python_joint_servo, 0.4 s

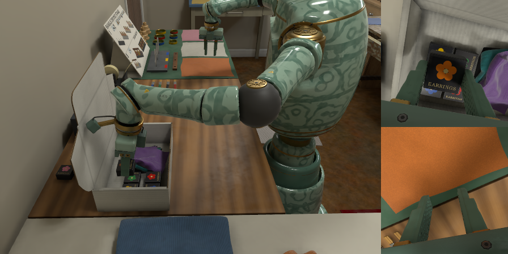R joints 94 76 -91 119 116 -102 -15, 417 -368 113, 0 -1 -100, -100 1 0, 35. L joints 96 74 -94 87 111 -88 53, 516 502 111, 16 3 -99, 23 -97 0, 44. Torso joints 268. Base. Camera 224 1051 648, 17 -81 -57, -98 -20 0
right.servo_j([1.637, 1.335, -1.588, 2.072, 2.024, -1.774, -0.263])
right.gripper.move(0.035)
left.servo_j([1.680, 1.292, -1.634, 1.527, 1.932, -1.532, 0.934])
left.gripper.move(0.044)
torso.move(0.268)
base.move(0.000, 0.000, 0.000)

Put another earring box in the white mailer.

right.servo_j([1.638, 1.335, -1.588, 2.073, 2.026, -1.776, -0.262])
left.servo_j([1.608, 1.269, -1.721, 1.478, 1.842, -1.325, 0.830])
left.gripper.move(0.042)
